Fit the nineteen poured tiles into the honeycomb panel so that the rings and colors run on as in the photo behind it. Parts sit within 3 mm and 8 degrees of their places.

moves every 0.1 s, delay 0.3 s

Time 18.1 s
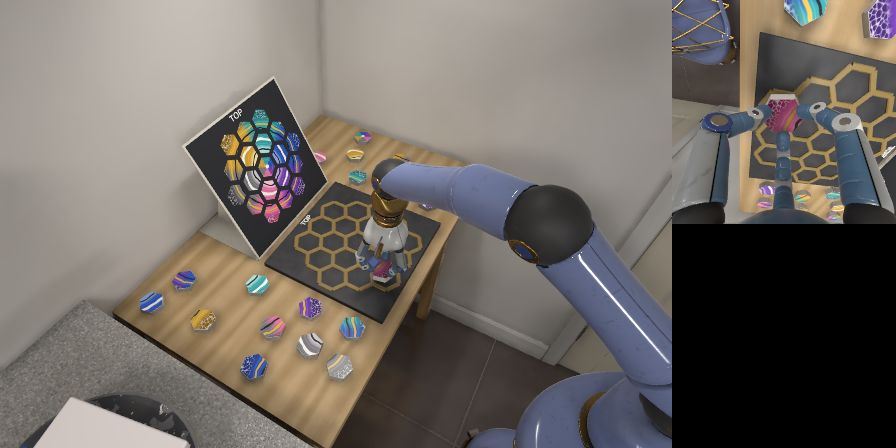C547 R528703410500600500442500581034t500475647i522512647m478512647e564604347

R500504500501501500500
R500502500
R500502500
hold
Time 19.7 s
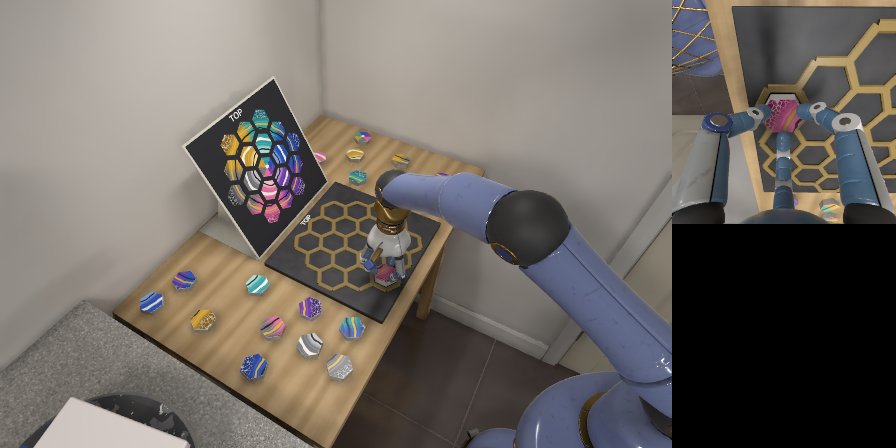C547 R529714413500600500450500587034t500475647i522512647m478512647e561610349

Rt500496499i503503499m497503499
R500500500t500495500i504503500m496504500
R500496500t500495500i505504500m495504500
R500492499t500496501
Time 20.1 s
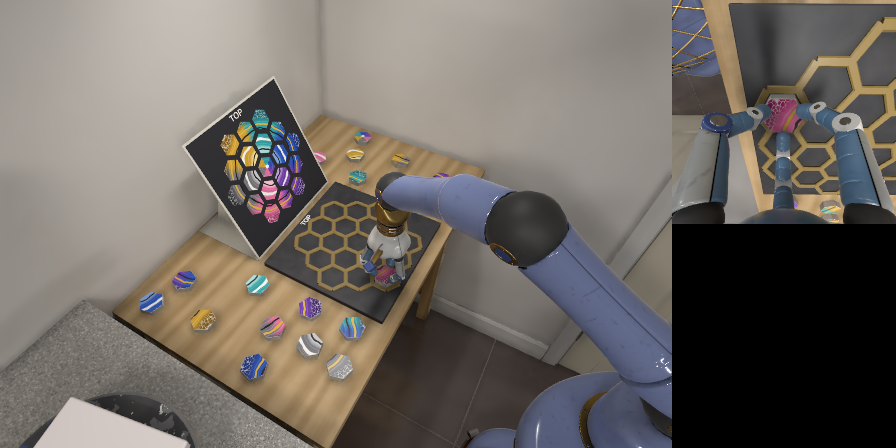C547 R529714413500600501450500587035t500474646i522512646m478512646e561610350

R498488498t500499500i501501500m499501500
R494486497499499500500
R485486494t500501500
R475488489499498500500t500498500i501501500m498501500
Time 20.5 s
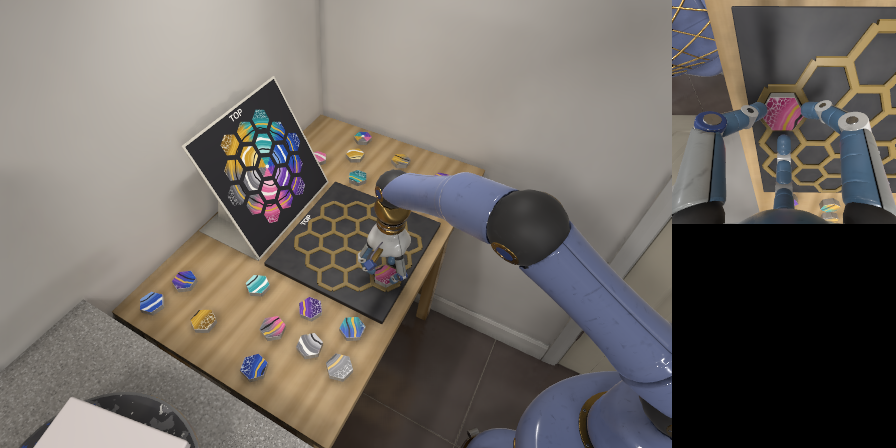C547 R529712412500600500450500587046t500469647i527516646m474515646e561609349

R464493483500498500500
R456498479500497500500
R450500476500497500500i501500500
R448500476500496500500
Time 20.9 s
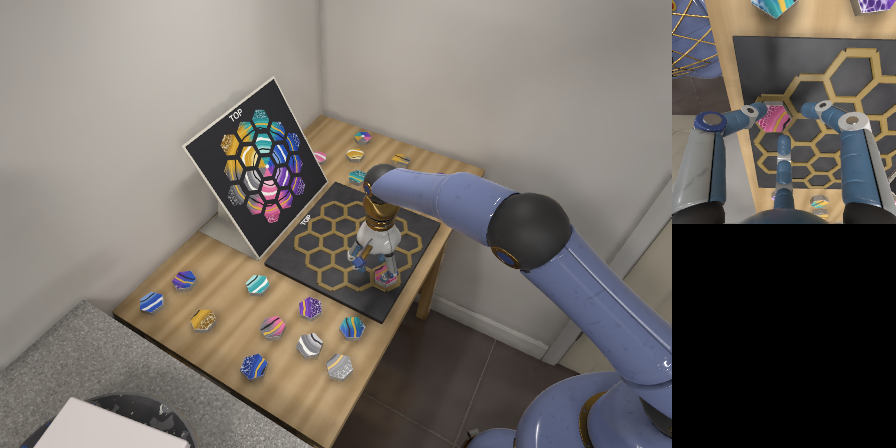C547 R519707408500600500448500586047t500468646i527516646m473516646e559609346

R450500477500496501500
R455502479500497501500
R465508483500498501500
R475514488
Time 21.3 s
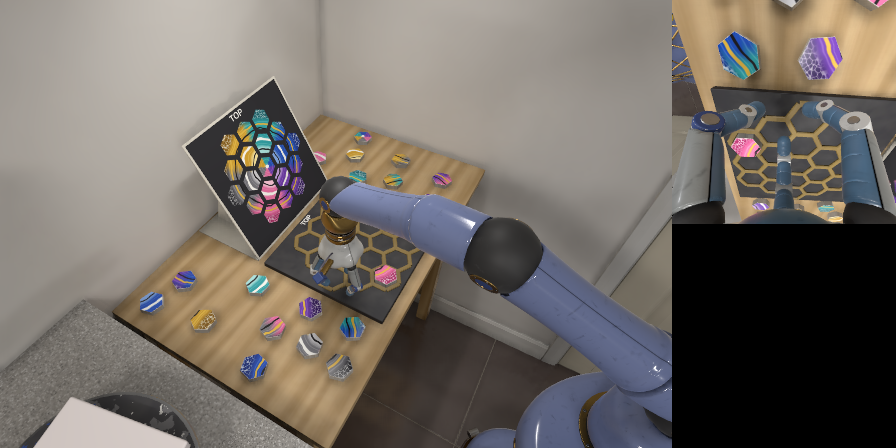C547 R498707399501600500444501583049t500467646i528516647m472516646e552618343

R485513493500499501500
R492508496
R496503498
R498502500
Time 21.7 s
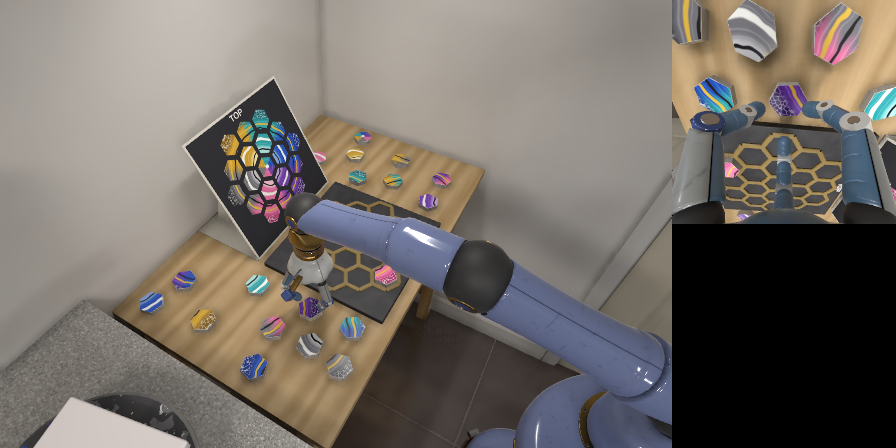C547 R486711393501600500442501582049t500467646i528516647m472516646e547628343

hold
hold
hold
R500506500500499500500
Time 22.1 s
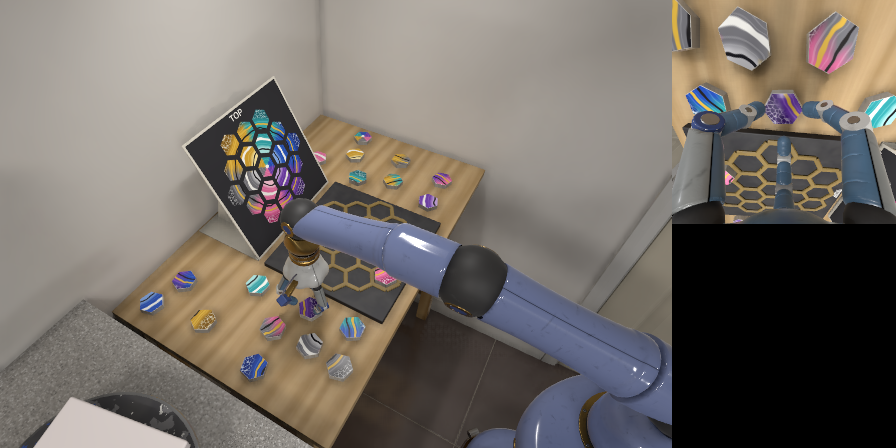C547 R485713393500600500442500581049t500467646i528516647m472516646e547629343

R500512500
R500513501
R500511501
R500508500
R500505499t500502500i498499500m502499500
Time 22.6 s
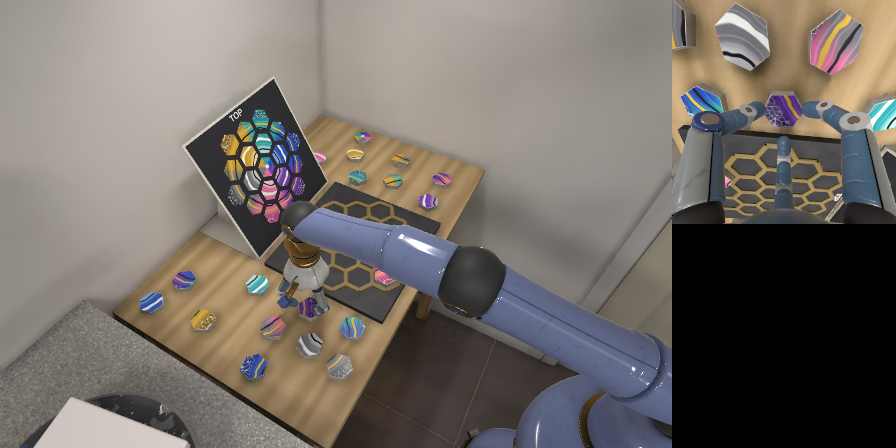C547 R485716393500600500441500581049t500467646i528516647m472516646e546631344

Rt500508500i493496500m507496500
R500500500t500512500i490494500m510494500
Rt500498500i493496500m507496500
Rt500502499i496498498m504497498
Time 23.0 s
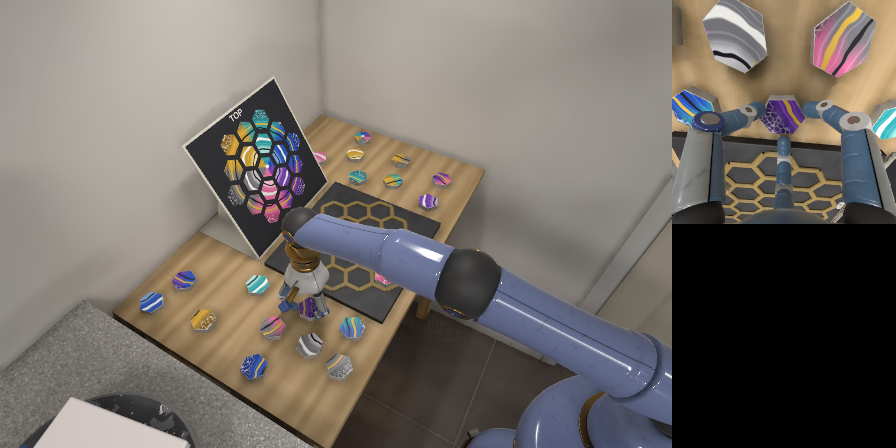C547 R485719393500600500441500581047t500468646i527516647m473516646e546632344

Rt500507498i490495496m510494496
Rt500511498i490495496m510494496
R500501499t500509497i489494496m511494496
R500499500t500509497i488493495m512493495
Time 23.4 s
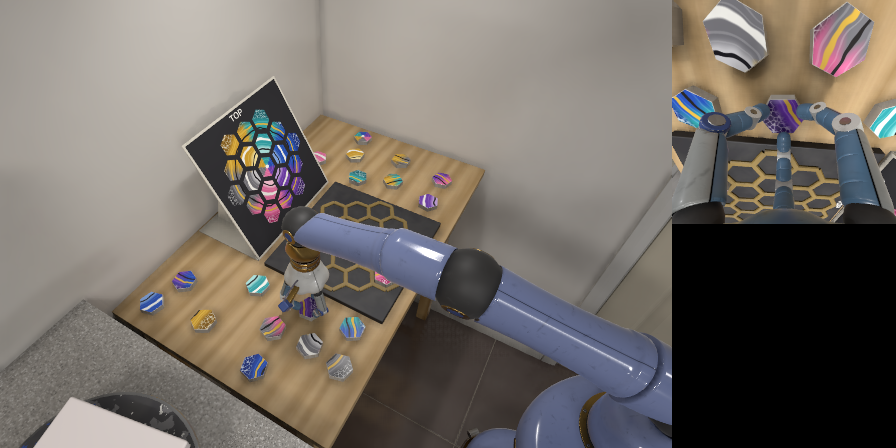C547 R485718393500600500441500581036t500472646i522512647m478512646e546632344

R500495500t500510496i487492494m513492494
R501489500t500511496i485492494m514492494
R503484502t500512495i485491493m515491493
R506480505e503490498
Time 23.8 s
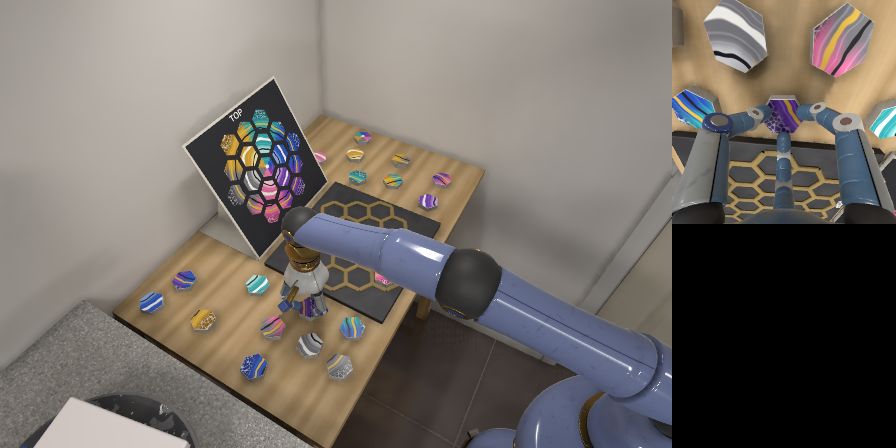C547 R485717393500600500441500581034t500475647i522513647m478513647e546631344

R513479511
R521480516500501500500
R532483525500502500500
R540486532500502499500
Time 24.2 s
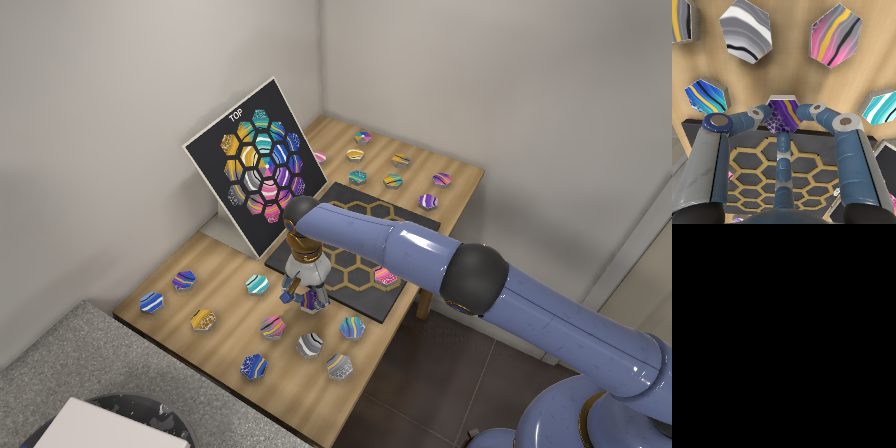C547 R489709396500600500441500581034t500475647i522513647m478513647e548627343

R545492536500503499500
R548497538500503500500
R549500538500503500500
R549500538
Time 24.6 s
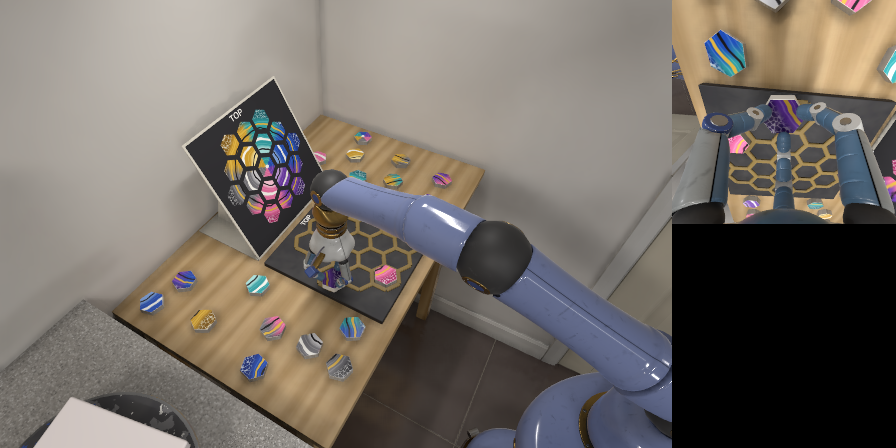C547 R503704407500600500444500583034t500475647i522513647m478513647e554618347

R548500538500503499500
R548499539500503500500
R545500536500503500500
R540501531
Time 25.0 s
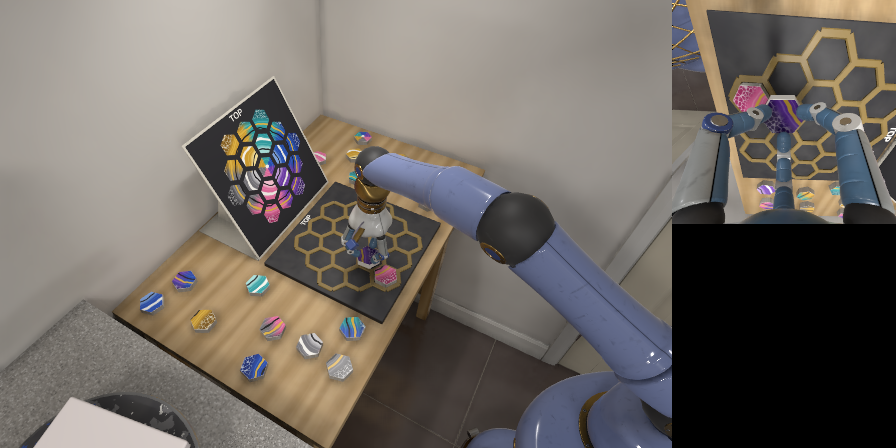C547 R524704423500600500447500585034t500475647i522513647m478513647e562614356

R531504524500502499500
R523507518
R513508511
R507508506
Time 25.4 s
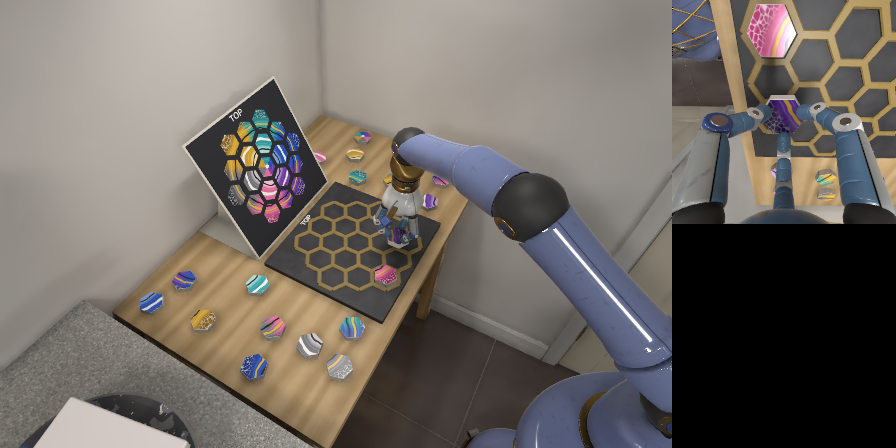C547 R541705436500600499450501587034t500475647i522513647m478513647e568615364

R503506503
R501505501
hold
R500501500
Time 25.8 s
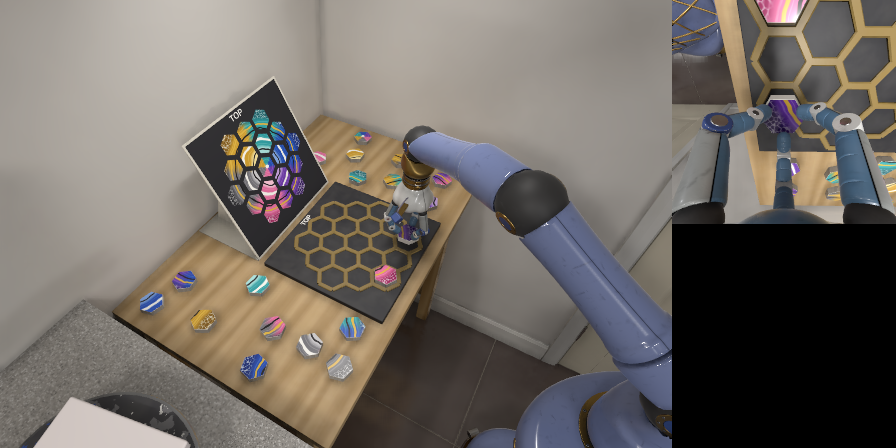C547 R545708439500600499450501587034t500475647i522513647m478513647e570617367

R500500500
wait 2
R501505499501500501500e496501498
R501510499
R500510499
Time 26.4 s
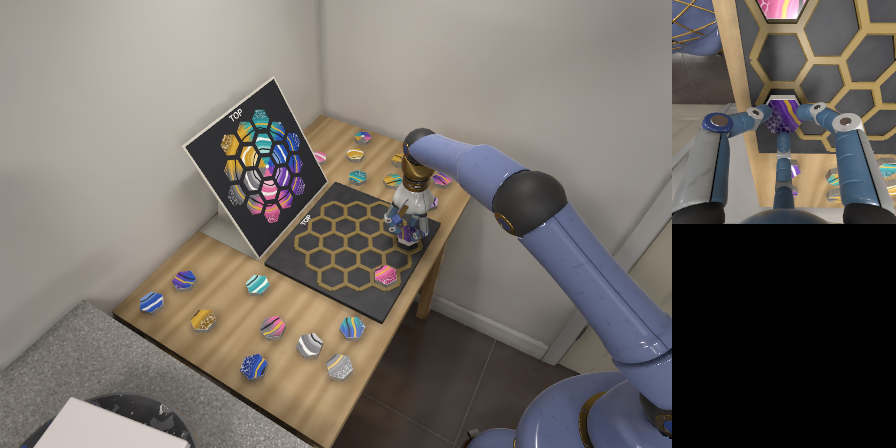C547 R545709439500600499450501587034t500475647i522513647m478513647e569617367

R501508500
R501507500
R500506500
R500504500t500508497i489494495m511494495
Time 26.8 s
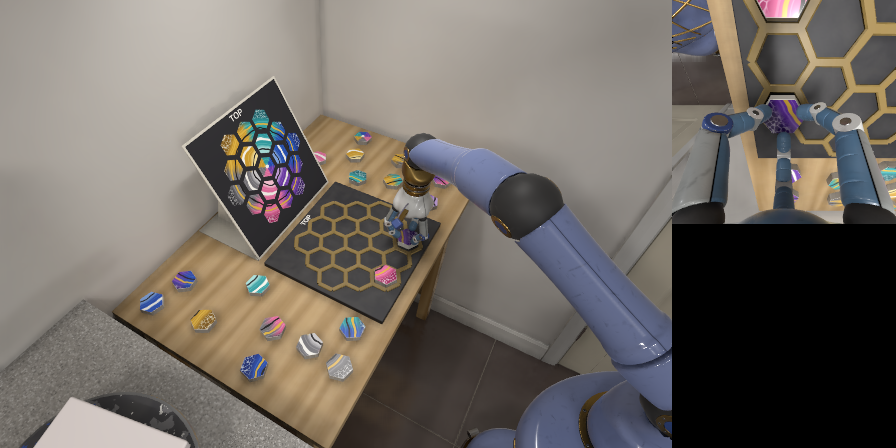C547 R545712439499600500450500587034t500475647i522513647m478513647e568618367

R500502500t500500499i498499498m503499498
R500501500t500495500i503502500m497502500
R500499500t500494500i504503500m496502500
R500495500t500494501i505503501m495503501
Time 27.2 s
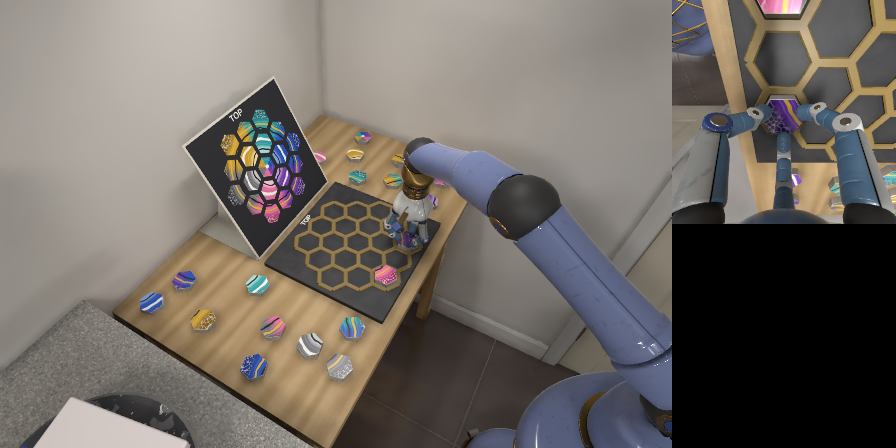C547 R545714439500600500450500587034t500475646i522513647m478513646e568619367

R500492499m497502501
R498488497500501500500t500499500i501500500m499501500
R496486493500502500500t500501500
R490486484500503500500
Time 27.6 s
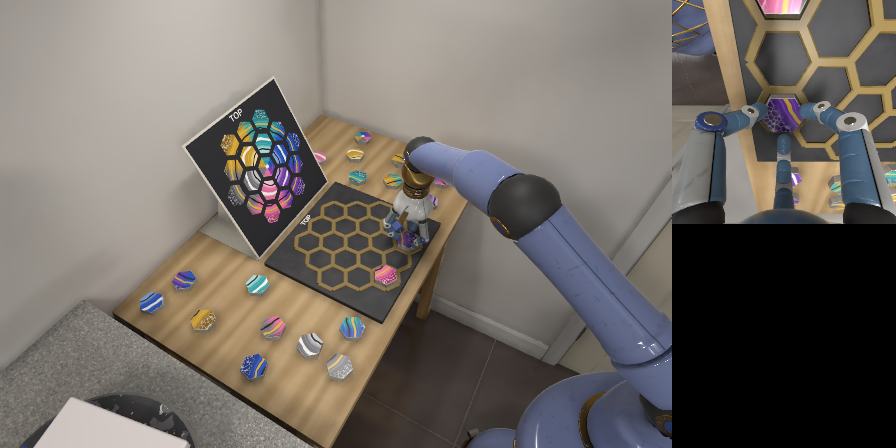C547 R545713439499600500450500587045t500469647i526515647m474515647e568618367

R484488474500505500500t500498500i502501500m498501500
R476493462500508499500
R471497452499511499500
R467499445499512499500
